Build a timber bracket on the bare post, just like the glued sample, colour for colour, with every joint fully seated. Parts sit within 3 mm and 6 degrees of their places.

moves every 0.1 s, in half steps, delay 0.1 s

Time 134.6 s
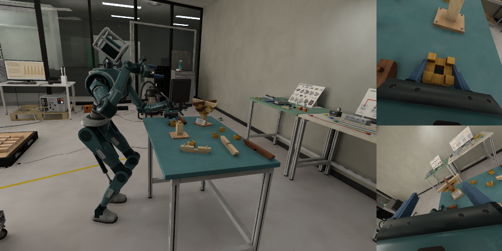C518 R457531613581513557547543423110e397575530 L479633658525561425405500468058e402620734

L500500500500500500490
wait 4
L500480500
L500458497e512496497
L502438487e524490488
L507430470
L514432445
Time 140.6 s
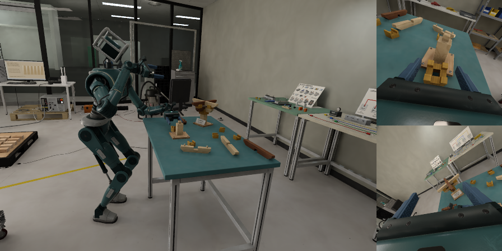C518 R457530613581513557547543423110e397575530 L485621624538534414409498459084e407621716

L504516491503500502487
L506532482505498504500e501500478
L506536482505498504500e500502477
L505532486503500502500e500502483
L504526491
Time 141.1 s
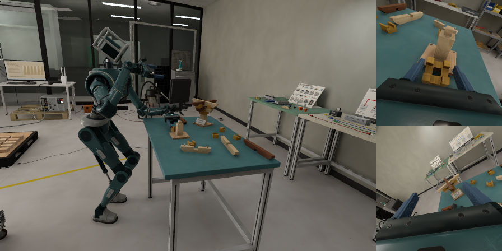C518 R457531613581513557547543423110e397575530 L486628621537537415409497459071e407621712

L503522492
hold
L500504500
hold
L502500501500500500460
L500500500500500500460
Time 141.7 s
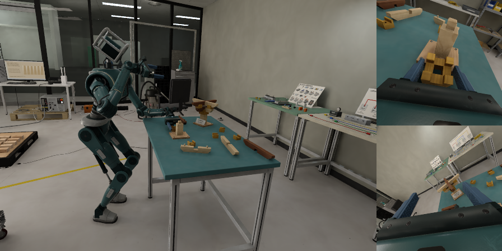C518 R457530613581513557547543423110e397575530 L486630620537538415409497459070e407621711

L500500500500500500460
L500500500500500500460
L500500500500500500490
L500500500500500500490
L500500500500500500490
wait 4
L500482500
L500462500
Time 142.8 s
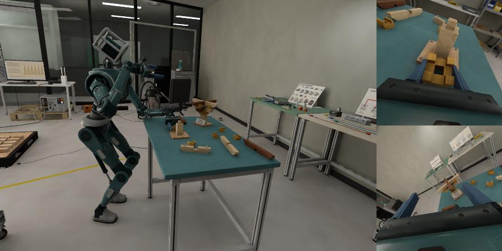C518 R457531613581513557547543423110e397575530 L486630620537538415409497459058e407621711

L500440500
L500428500502500501500
L502428501510504503500
L500436500518510506500
L500446500524514508500
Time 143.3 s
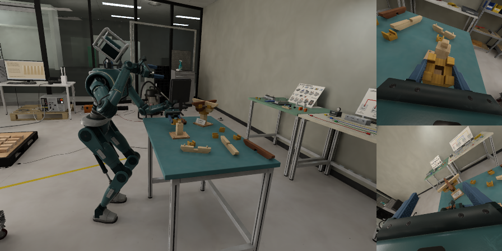C518 R457530613581513557547543423110e397575530 L487616620536540416408498460058e413617712

L500452500524514508500
L500462500519512504500
L500472500513508502500
L499484502508504503500
hold
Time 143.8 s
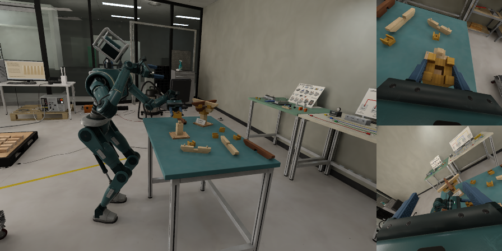C518 R457531613581513557547543423110e397575530 L487604620524557422405499470058e426605710

L500498500
L500498500501500498500
hold
hold
hold
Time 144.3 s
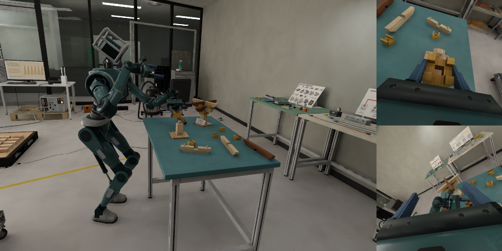C518 R457530613581513557547543423110e397575530 L487603620524559423405500470058e426604710

L508500479e502494477
L515500456e509486459
L520500437e515476444
L525500431
L523498437501500498500
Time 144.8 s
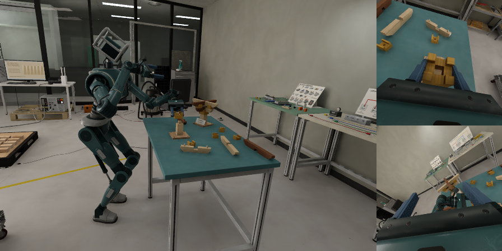C518 R457531613581513557547543423110e397575530 L490603611524559423404499470058e428602703

L516500449
L510504467
L506506482
L503506492
hold
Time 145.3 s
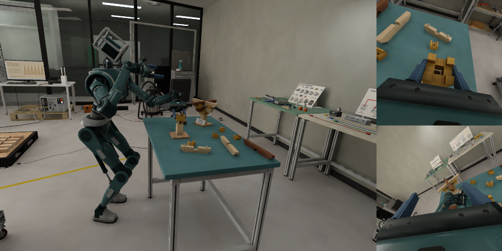C518 R457530613581513557547543423110e397575530 L493604600524559423404500470058e430596693

hold
hold
L500502503
L502506501
L500508500
L498510499
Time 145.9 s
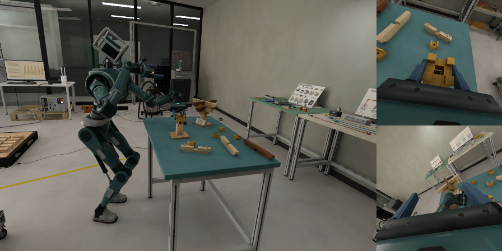C518 R457531613581513557547543423110e397575530 L493605601524559423404500470058e430596693

L500510500
L500510500
L500512500
L500514500
L500510500
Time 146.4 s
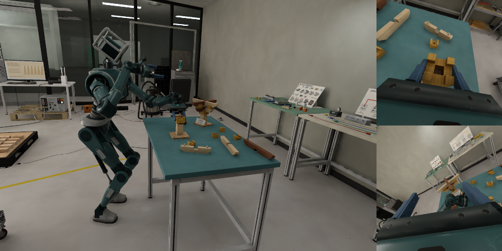C518 R457531613581513557547543423110e397575530 L493608601524559423405500470058e429597693

L500510500
L500510500
L500510500
L500506500
hold
